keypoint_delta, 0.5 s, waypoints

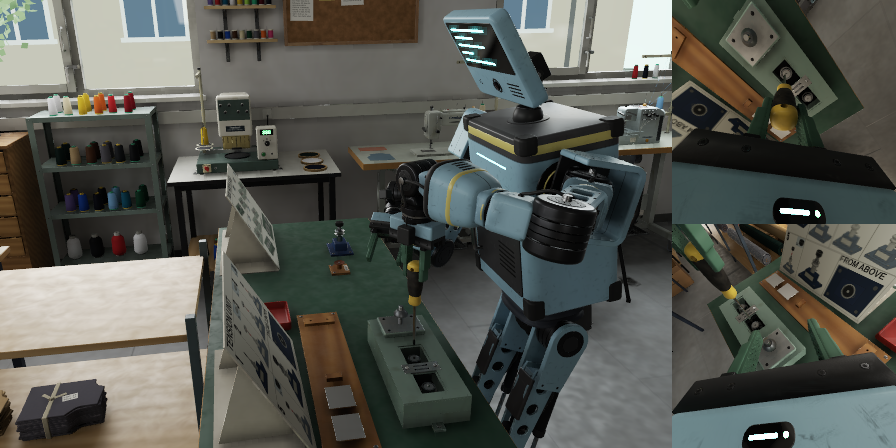R 108 549 1262, -29 54 -79, -94 -1 34, 64. L 160 510 1093, 0 100 0, 68 1 -73, 33. Base. Camera 1619, -1 34 94, 100 2 0

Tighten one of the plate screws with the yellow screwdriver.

R500500500500501500500501500 L534507457502500543496501455 B500500500
